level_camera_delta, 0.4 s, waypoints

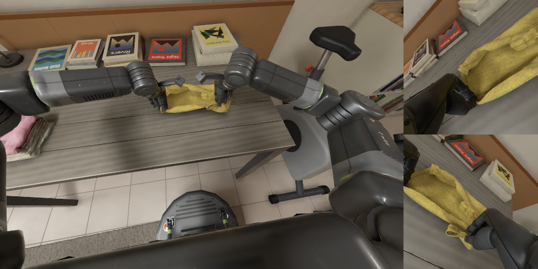R 79 431 383, 2 99 -15, -14 15 98, 0, tips 15 39 125, 22 52 126, 3 49 125, -13 47 121, -28 49 109. L -157 469 383, 2 99 -16, 15 -17 -98, 0, tips 14 -41 125, 22 -50 126, 5 -51 125, -12 -47 122, -28 -49 109. Base. Head -9 52. Camera 1244, 1 88 47, 100 -1 0

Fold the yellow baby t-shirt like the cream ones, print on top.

R501496536490500498500t505539479i496477489m502492495r500500500l500500500 L499495510486500498500t506463480i497521490m500509495r500499500l500499500 B500500500
